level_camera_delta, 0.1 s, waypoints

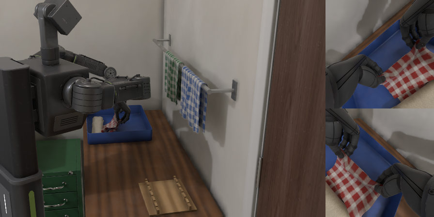R -201 696 1809, -35 94 5, 89 31 32, 2, tips 13 34 103, 17 48 104, 4 50 105, -11 46 102, -23 47 92. L -227 696 1932, -30 94 -19, -94 -32 -8, 1, tips 14 -35 103, 17 -49 105, 3 -48 105, -11 -44 103, -23 -45 91. Base. Camera 781, 1 33 94, 100 -2 0

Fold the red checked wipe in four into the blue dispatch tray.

R512511502500500497498t501506498i500496498m500498499r500500500l500500500 L512512502501500497499t500492497i500506498m500501500r500500499l500499500 B500500500
